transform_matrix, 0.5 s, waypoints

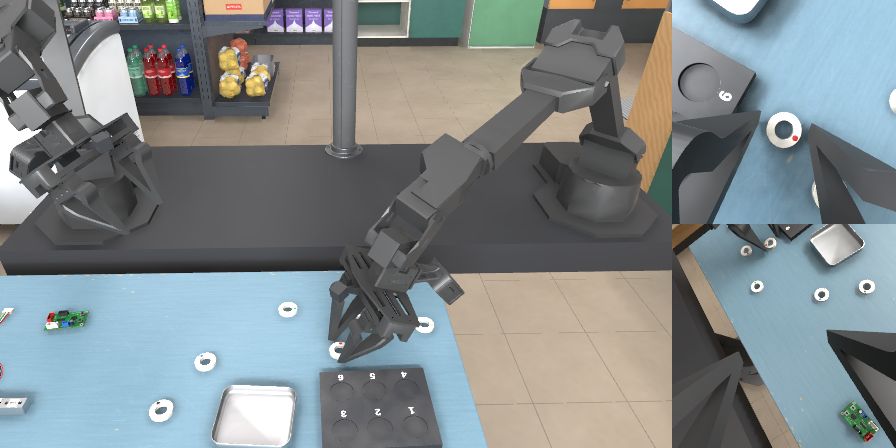R 342 -277 162, 15 54 -83, 94 -35 -6, 66. L 427 -26 13, 13 -42 -90, -96 -28 -1, 38. Camera 872 -45 488, -84 2 -55, 2 100 0
right matrix: 0.319 0.936 0.150 0.342 0.768 -0.348 0.538 -0.277 0.556 -0.056 -0.829 0.162; gripper: 0.066
left matrix: 0.248 -0.959 0.134 0.427 -0.864 -0.282 -0.418 -0.026 0.439 -0.012 -0.898 0.013; gripper: 0.038

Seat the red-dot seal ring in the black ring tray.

right matrix: 0.318 0.936 0.152 0.342 0.768 -0.349 0.538 -0.278 0.556 -0.054 -0.829 0.162
left matrix: 0.248 -0.959 0.135 0.427 -0.865 -0.282 -0.415 -0.026 0.436 -0.014 -0.900 0.014; gripper: 0.022
